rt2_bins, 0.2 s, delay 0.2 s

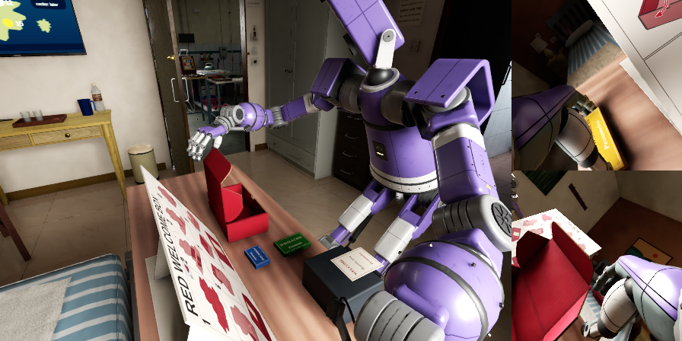R 599 -211 936, 51 27 -82, 61 56 56, 53, tips 15 13 124, 21 81 125, 4 81 125, -13 82 122. L 656 483 773, -1 9 -100, -99 -15 -1, 96, tips 15 15 122, 21 -101 125, 4 -101 125, -12 -100 121. Base. Camera 762 561 1254, -37 -82 -43, -91 42 -2

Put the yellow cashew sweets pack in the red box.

0 128 128 128 128 128 128 113 128 128 128 128 128 128 128 128 128 128 128 128 123 124 146 128 129 123 31 128 121 130 128 132 129 128 128 129 128 130 129 128 128 128
